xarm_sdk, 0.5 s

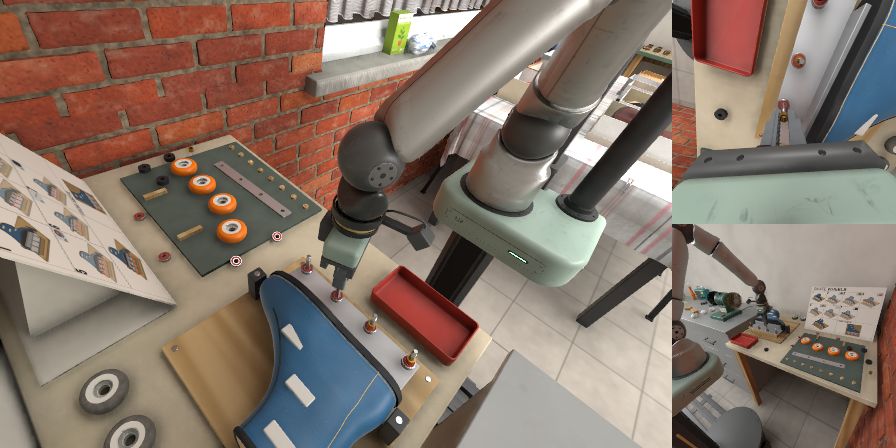R 485 -69 108, 0 1 -100, 93 37 0, 11. Base. Camera 761 102 526, -59 -43 -69, -69 71 14
arm.set_servo_cartesian([484.8, -69.1, 108.3, 179.8, -0.3, 112.0])
arm.set_gripper_position(85)
base.move(0.0, 0.0, 0.0)

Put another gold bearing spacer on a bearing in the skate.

arm.set_servo_cartesian([484.9, -68.5, 102.4, 179.8, -0.2, 119.8])
arm.set_gripper_position(1)
base.move(0.0, 0.2, 0.0)
